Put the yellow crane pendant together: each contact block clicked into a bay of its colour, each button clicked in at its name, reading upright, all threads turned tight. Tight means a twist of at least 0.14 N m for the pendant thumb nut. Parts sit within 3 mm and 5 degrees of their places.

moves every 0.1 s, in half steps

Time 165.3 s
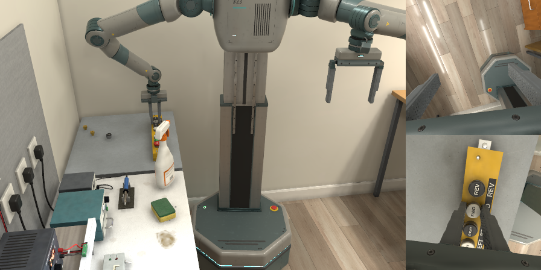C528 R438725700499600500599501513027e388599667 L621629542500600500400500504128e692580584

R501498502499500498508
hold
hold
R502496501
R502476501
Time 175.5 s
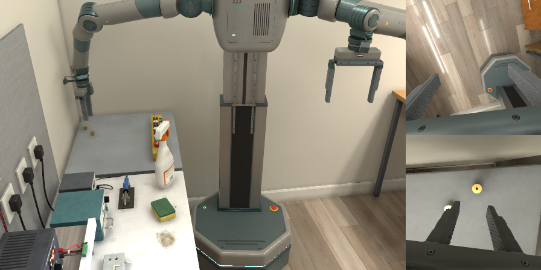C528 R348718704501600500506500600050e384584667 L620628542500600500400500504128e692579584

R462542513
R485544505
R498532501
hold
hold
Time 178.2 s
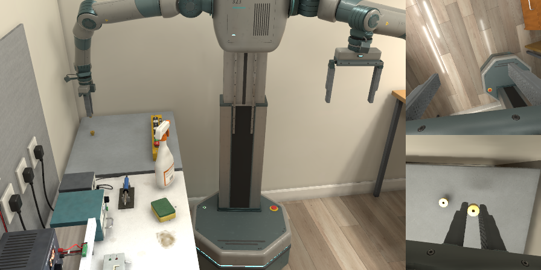C528 R355715707499600500498500600021e383579666 L620629542500600500400500504128e692580584

R654498534
R658500534
R660498532
R660498534
R660498532
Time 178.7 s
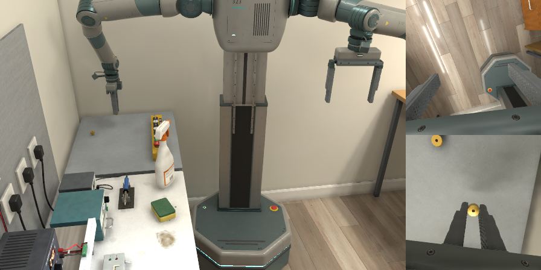C528 R388715713499600500498500600021e383577666 L620628542500600500400500504128e692580584

R658498534
R658498534
R651498532
R643500531
R614504525e519564522
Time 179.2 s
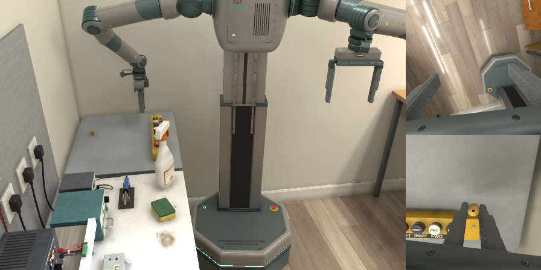C528 R421715720499600500498500600021e386588671 L620628542500600500400500504128e692580584

R585506519
R547506511
R522504504
R505500503
hold
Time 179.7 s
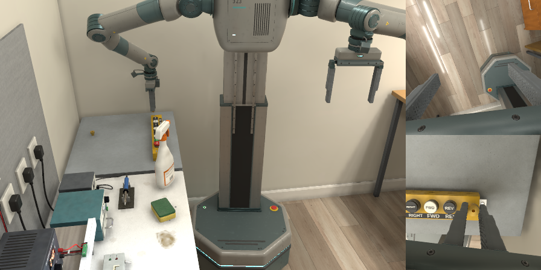C528 R432716722500600500498500600021e388595674 L620629542500600500400500504128e692579584

hold
R505508503
R509518503
R511522503
R507518502
R502514501
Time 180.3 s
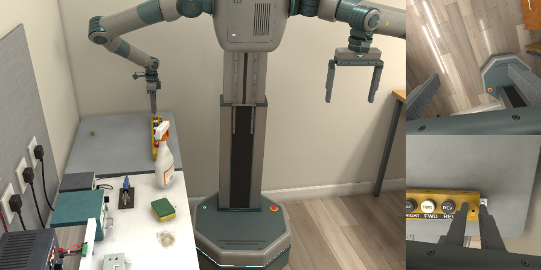C528 R434719722500600500498500600021e389598674 L620628542500600500400500504128e692579584

R500514500
R501514502
R501514502
R501514502
hold
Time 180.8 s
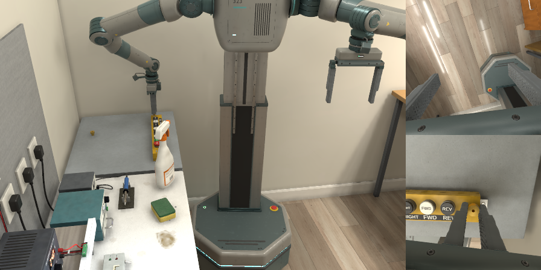C528 R434720722499600500498500600021e389599675 L621629542500600500400500504128e692579584

hold
hold
R501506502
R501496502
R501484502
R501472502
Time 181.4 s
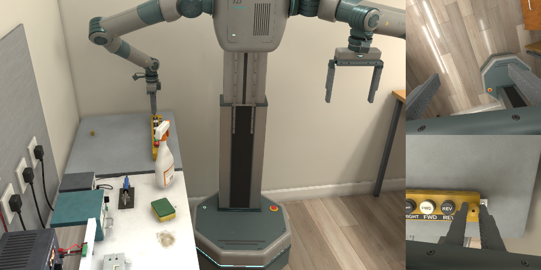C528 R434719722500600500498500600021e389599675 L620628542500600500400500504128e692580584

R496466501
R492468500
R490478501
hold
hold
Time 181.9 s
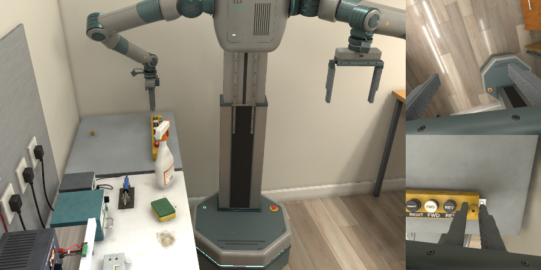C528 R432715722500600500498500600021e388594674 L620628542500600500400500504128e692579584

R501500502
hold
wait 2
R506512500
R510522499
R510528499
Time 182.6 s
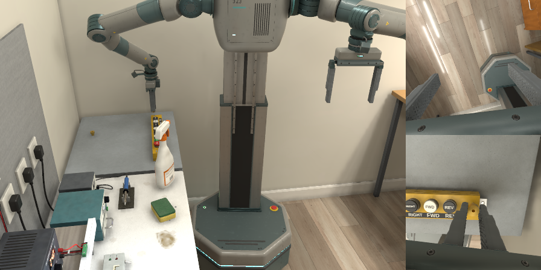C528 R433717722500600500498500600021e388596674 L620628542500600500400500504128e692579584

R506524500
R502520501
R501516502
R501516502
R501514502
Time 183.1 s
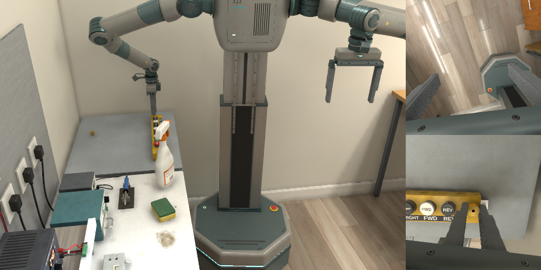C528 R433721722500600500498500600021e389599675 L620628542500600500400500504128e692579584

R502510501
hold
hold
R501502502498544501504
R501502502498590501500
R501502502498624501500
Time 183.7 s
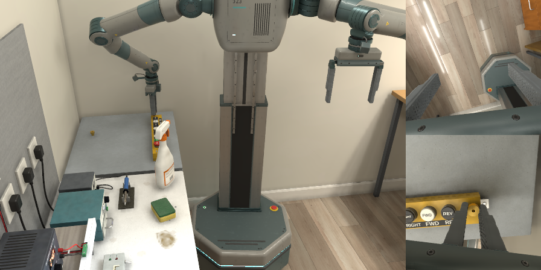C528 R433722722500600500519500598021e389599675 L620629542500600500400500504128e692579584

R501502502500634500500
R501502502500636500500
R501502502500636500500
R501502502498636501500
R501502502498636501500
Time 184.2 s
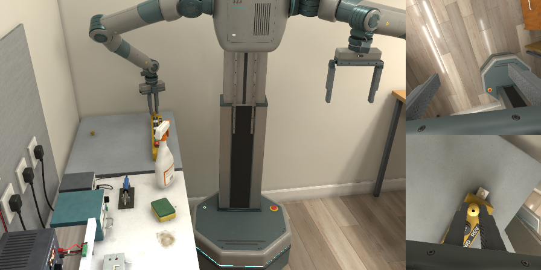C528 R433722722500600500593500538021e389597678 L621629542500600500400500504128e692579584

R501502502500636500500e500496508
R502502501500636500500
R502502501500636500500
R502502501500636500500
R502502501500636500500
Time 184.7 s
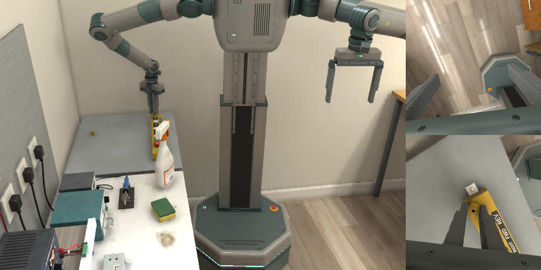C528 R433722722500600500587500451021e389596680 L620629542500600500400500504128e692580584

R502502501500636500500
R502502501500636500500
R502502501500636500500
R502502501500636500500
R502502501500636500500e502498508
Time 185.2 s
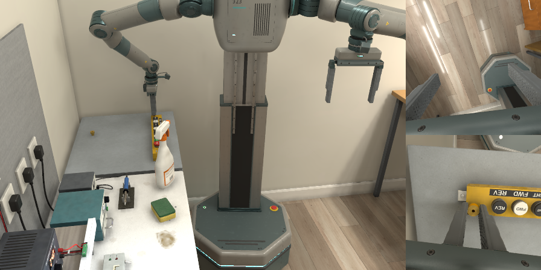C528 R433722722500600500495500400021e389594683 L620628542500600500400500504128e692580584

R502502501500638500500
R502502501500638500500
R502502501500636500500
R502502501500636500500
R502502501500636500500
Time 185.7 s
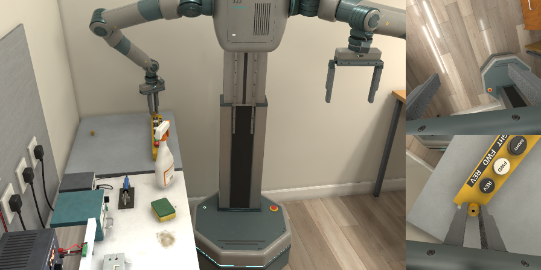C528 R433722722500600500413500451021e390592685 L620629542500600500400500504128e692579584

R502502501500636500500
R502502501500636500500
R502502501500630500500e501494512
R502502501500592500500
R502502501500550500500
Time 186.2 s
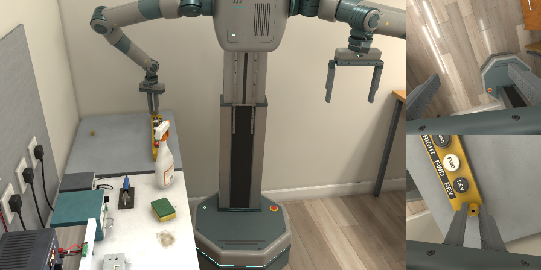C528 R433722722500600500409500542021e390590688 L620629542500600500400500504128e692580584

hold
hold
hold
R502502501500500500510
R502502501500500500508
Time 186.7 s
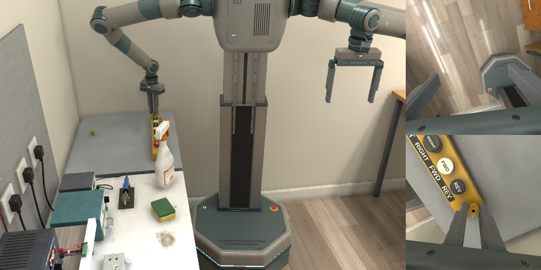C528 R433722722500600500412500548023e390590688 L620628542500600500400500504128e692580584

hold
hold
R501500502500492500500
R501500502500454500500
R501500502500412500500
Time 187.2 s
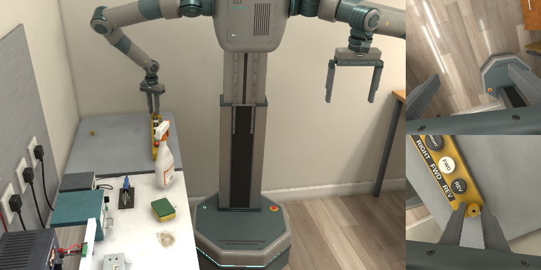C528 R434723722500600500409500542029e390591688 L620628542500600500400500504128e692580584

R500500500500380500500
R498500501500370500500
R500500500500366500500
R501498502500366500500
R501498504500366500500
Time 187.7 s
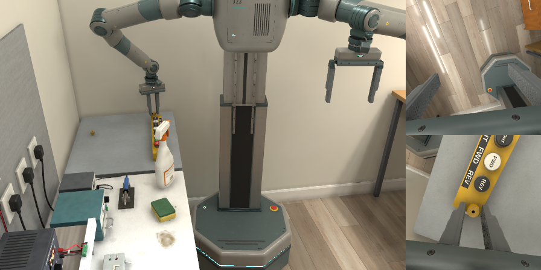C528 R433723722500600500413500451029e390592686 L620628542500600500400500504128e692580584

R501498502500366500500e499512484
R501500502500366500500
R501500502500364500500
R501500502500364500500
R501500502500364500500
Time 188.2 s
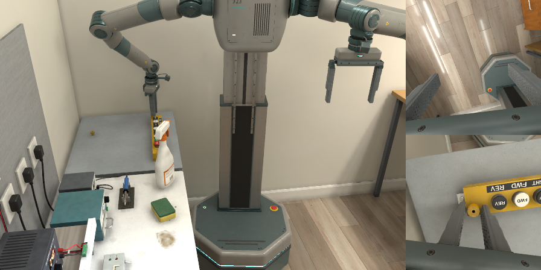C528 R433723722500600500495500400029e390594683 L620628542500600500400500504128e692580584

R501500502500366500500
R502500501500366500500
R502498501500366500500
R502498501500366500500
R501498502500366500500
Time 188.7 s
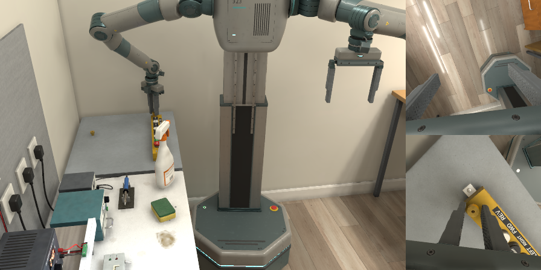C528 R434722722500600500581500442029e389596681 L620628542500600500400500504128e692580584

R501500502500366500500e499512484
R501500502500366500500
R501500502500364500500
R501500502500364500500
R501500502500366500500
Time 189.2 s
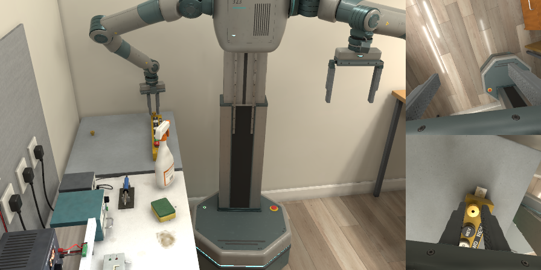C528 R433722722500600500592500538029e390598678 L620628542500600500400500504128e692580584

R501500502500366500500
R500500500500366500500
R501498502502366499500
R502498501500372500500
R502498501500410500500
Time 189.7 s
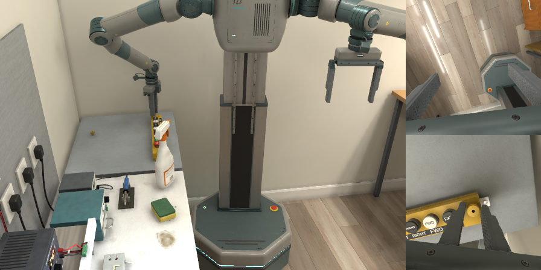C528 R433722722500600500518500598029e390600676 L620628542500600500400500504128e692580584

R502500501500452500494
hold
R501500502500498500494
hold
R501500502500508500500
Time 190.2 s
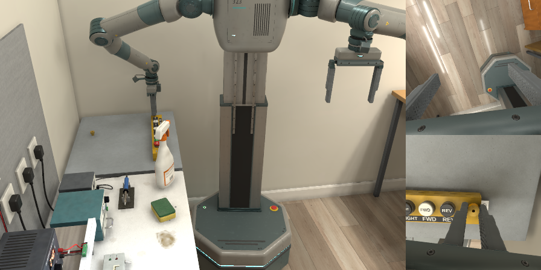C528 R434723722500600500498500600021e390600675 L620628542500600500400500504128e692580584

R501500502500546500500
R501500502500588500494
R501500502500620500500
R501500502500630500500e500494506
R501500502500634500500
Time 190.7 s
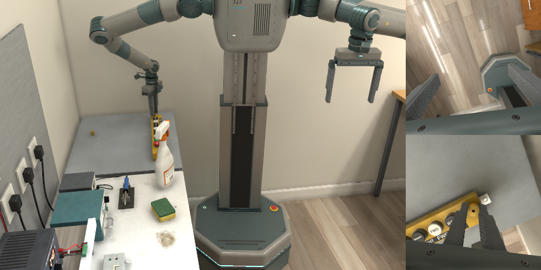C528 R434723722500600500555500583021e390599677 L620629542500600500400500504128e692580584

R501500502500634500500
R501500502500636500500
R501500504500636500500
R501500504500636500500
R501500504500634500500
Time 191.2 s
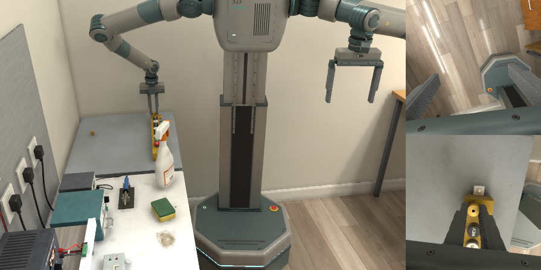C528 R433723721500600500600500498021e389597679 L620629542500600500400500504128e692580584

R501500504500634500500
R501500504500634500500
R503500503500634500500e500496506
R503500503500634500500
R503500503500636500500
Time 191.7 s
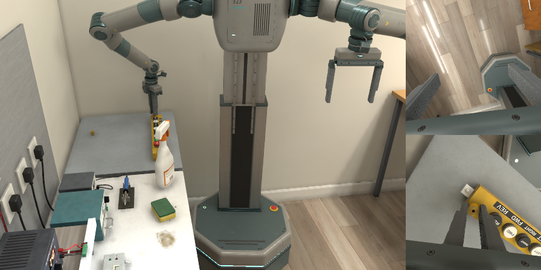C528 R433723722500600500552500415021e389595681 L620629542500600500400500504128e692580584

R503500503500636500500
R503500503500636500500
R502500501500634500500
R502500501500634500500
R502500501500634500500
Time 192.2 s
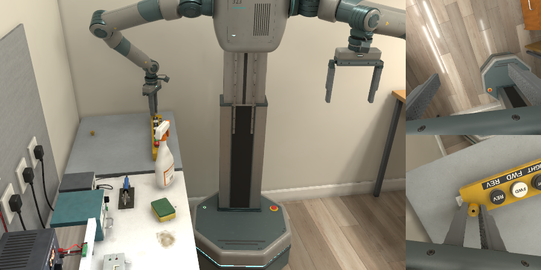C528 R433723722500600500455500410021e390593684 L620628542500600500400500504128e692580584

R502500501500636500500
R502500501500636500500e501492510
R502500501498634501500
R502500501498634501500
R502500501498634501500
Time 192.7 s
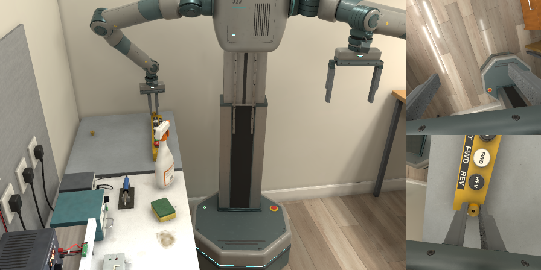C528 R433723722500600500401500490021e390592687 L620628542500600500400500504128e692580584

R502500501500628500500
R502500501500590500500e499494504
hold
R500500500500514500500
hold
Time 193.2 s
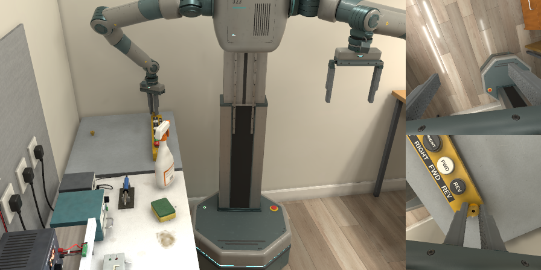C528 R433723722500600500412500548021e390591689 L620629542500600500400500504128e692580584

hold
R500500500498500501510
R500500500498500501508
R501498502500492500500
R501498502500454500500
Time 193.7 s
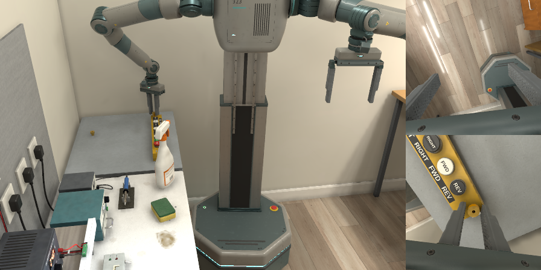C528 R433723722500600500412500547029e390591689 L620628542500600500400500504128e692580584

R501498502500412500500
R501500502500380500500
R501500502500370500500
R501500502500366500500
R501498504500366500500
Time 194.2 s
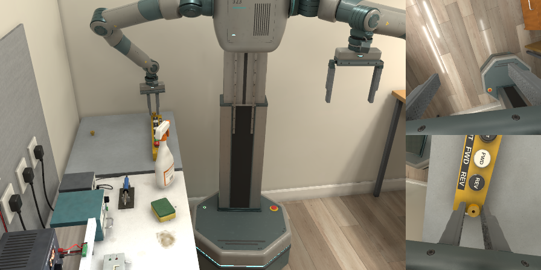C528 R433723721500600500405500470029e390592686 L620628542500600500400500504128e692580584

R501498504500366500500
R501500502500366500500e499512482
R500500500500366500500
R500500500500364500500
R501500502500364500500
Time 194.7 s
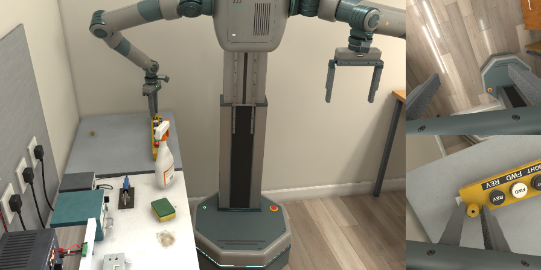C528 R433723722500600500475500403029e390594683 L620628542500600500400500504128e692579584

R502500501500366500500
R503500503500366500500
R502498501500366500500
R501498502498366501500
R501498502498366501500
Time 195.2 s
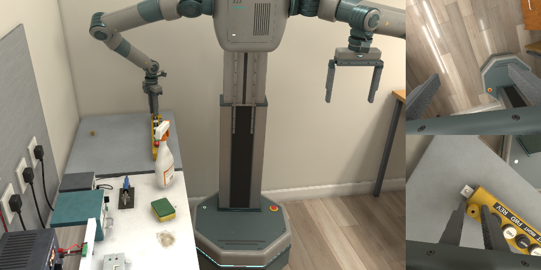C528 R434723722500600500568500427029e390596681 L620628542500600500400500504128e692579584

R501500502500364500500
R501500502500364500500
R500500500500366500500e499512484
R501500502500366500500
R501500502500366500500
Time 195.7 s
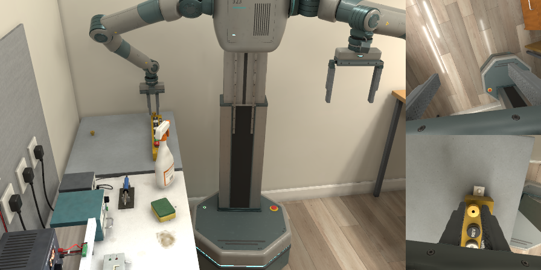C528 R433723722500600500598500518029e389598678 L620629542500600500400500504128e692580584

R502498501500366500500
R501498502500366500500
R502500501500366500500
R501500502500364500500
R501500502500372500500
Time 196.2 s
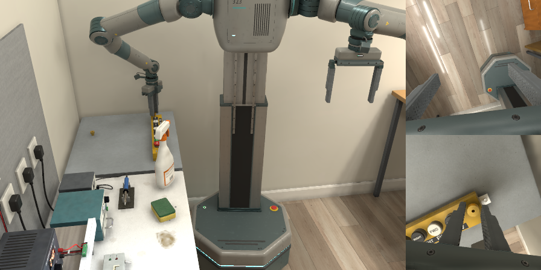C528 R434723722500600500537500593029e390600676 L620628542500600500400500504128e692580584

R501498502500410500500
R501498502500454500494
hold
R500500500500498500494
hold
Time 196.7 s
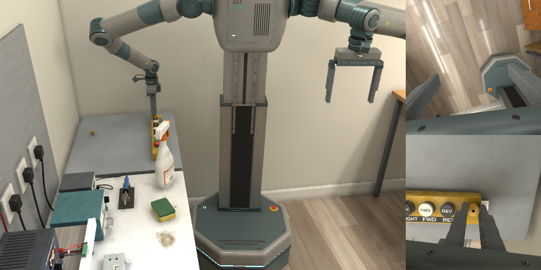C528 R433723722500600500498500600020e390600675 L620628542500600500400500504128e692580584

R501500502500500500494
hold
R501500502500506500500
R501500502500544500500
R501500502500588500500
R501500502500620500500e500496506
R501500502500632500500
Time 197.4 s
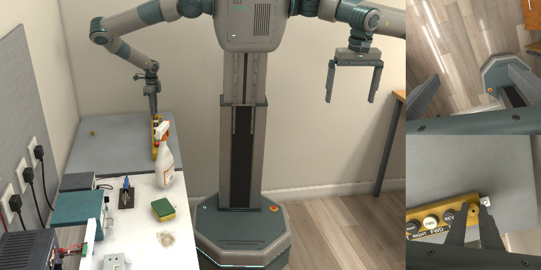C528 R433723722500600500538500593020e389599676 L620629542500600500400500504128e692580584

R501500502500634500500
R501500502500634500500
R501500502500634500500
R501500502500636500500
R501500502500636500500
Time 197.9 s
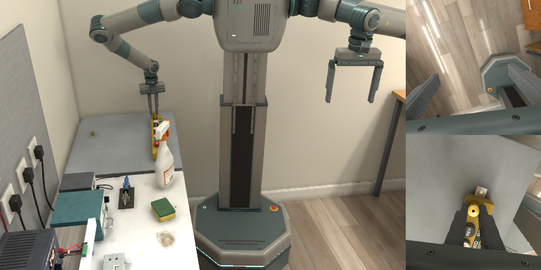C528 R433723722500600500598500518020e389597679 L620628542500600500400500504128e692580584

R501500502500636500500
R501500504500634500500
R503500503500634500500
R503500503500634500500
R502500501500634500500
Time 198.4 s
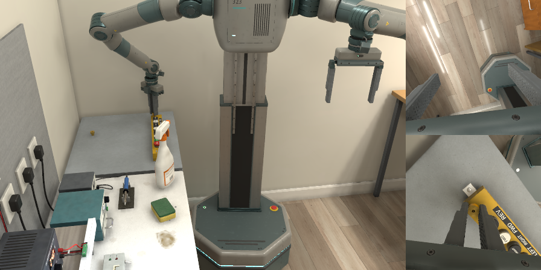C528 R433723722500600500568500427020e389595681 L620629542500600500400500504128e692580584

R502500501500636500500e502498506
R502500501500636500500
R502500501500636500500
R502500501500634500500
R502500501500634500500
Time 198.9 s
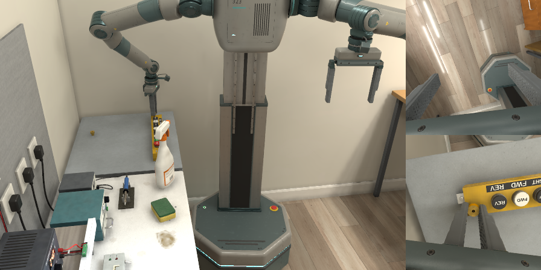C528 R433723722500600500474500403020e390594683 L620628542500600500400500504128e692580584

R502500501500634500500
R502500501500634500500
R502500501500636500500
R502500501500636500500
R502500501500636500500
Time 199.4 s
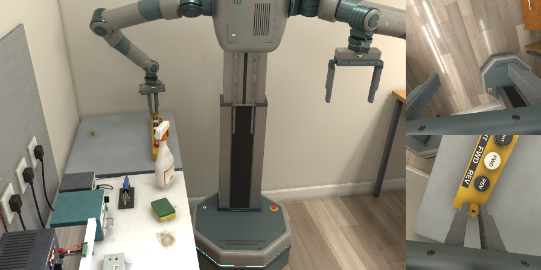C528 R433723722500600500404500471020e390592686 L620628542500600500400500504128e692580584

R502500501500634500500e502498508
R502500501500626500500
R502500501500590500500
hold
hold
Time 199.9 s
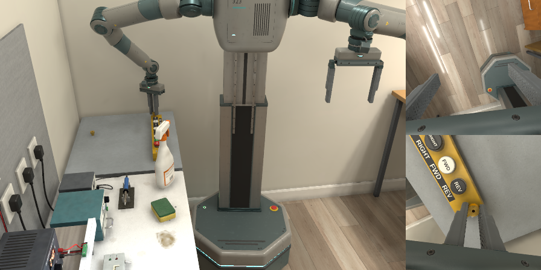C528 R433723722500600500412500547020e390591688 L620628542500600500400500504128e692580584

hold
R501500502500500500500
hold
hold
R501500502500500500510
hold
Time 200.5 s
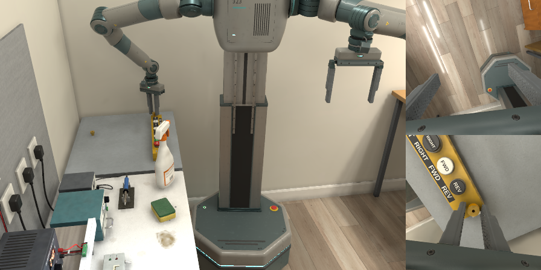C528 R434723722500600500412500548030e390591688 L620629542500600500400500504128e692580584

hold
hold
R500500500501492502500
R500500500501454502500
R502500501500412500500
R501498502500380500500
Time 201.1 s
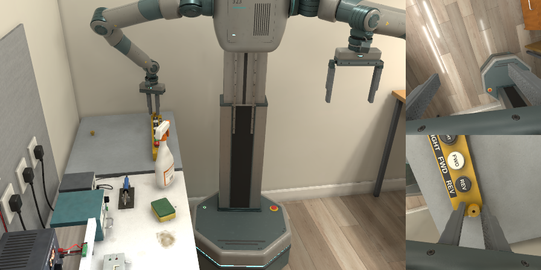C528 R434723722500600500402500519030e390592687 L620628542500600500400500504128e692580584

R501498502500368500500
R501498502500366500500
R501500502500366500500
R501500502500366500500
R501500502500366500500
